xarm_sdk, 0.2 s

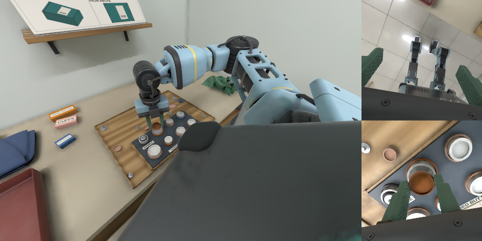R 441 -313 68, 0 1 -100, -64 -77 -1, 37. L 345 122 320, 0 0 -100, 0 -100 0, 110. Base. Head -60 45. Camera 179 -70 436, 36 -61 -71, -86 -51 0
right.set_servo_cartesian([440.7, -313.2, 68.0, -179.7, 0.1, -39.7])
right.set_gripper_position(287)
left.set_servo_cartesian([344.6, 122.4, 320.1, 180.0, 0.0, 0.0])
left.set_gripper_position(850)
base.move(0.0, 0.0, 0.0)
head.move(-59.5, 45.3)

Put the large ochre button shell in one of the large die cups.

right.set_servo_cartesian([441.2, -314.0, 64.0, -179.7, 0.1, -39.7])
right.set_gripper_position(265)
head.move(-59.5, 45.2)
